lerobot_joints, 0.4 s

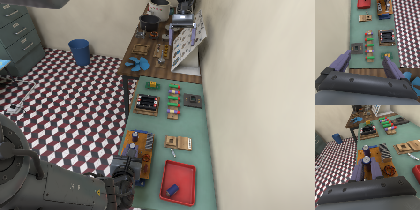R joints 45 63 -118 81 11 48 -147, 286 -282 64, 7 90 -44, 100 -8 0, 23. L joints 80 57 -98 105 -49 13 -151, 469 171 275, 3 -57 -82, -94 26 -22, 94. Torso joints 588. Base. Camera 331 -593 661, 6 68 -74, 100 2 10
{"right_j1.pos": 44.6, "right_j2.pos": 62.6, "right_j3.pos": -118.4, "right_j4.pos": 80.9, "right_j5.pos": 10.6, "right_j6.pos": 48.0, "right_j7.pos": -147.4, "right_grip.pos": 25, "left_j1.pos": 80.0, "left_j2.pos": 56.9, "left_j3.pos": -97.9, "left_j4.pos": 105.2, "left_j5.pos": -48.8, "left_j6.pos": 12.7, "left_j7.pos": -151.1, "left_grip.pos": 100, "t1.pos": 587.5, "forward.pos": 0.0, "left.pos": 0.0, "turn_left.pos": 0.0}

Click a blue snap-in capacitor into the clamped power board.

{"right_j1.pos": 43.1, "right_j2.pos": 61.0, "right_j3.pos": -117.9, "right_j4.pos": 78.5, "right_j5.pos": 11.3, "right_j6.pos": 48.0, "right_j7.pos": -147.1, "right_grip.pos": 0, "left_j1.pos": 80.1, "left_j2.pos": 57.0, "left_j3.pos": -97.8, "left_j4.pos": 105.3, "left_j5.pos": -48.9, "left_j6.pos": 12.7, "left_j7.pos": -151.0, "left_grip.pos": 100, "t1.pos": 586.6, "forward.pos": 0.0, "left.pos": 0.0, "turn_left.pos": 0.0}
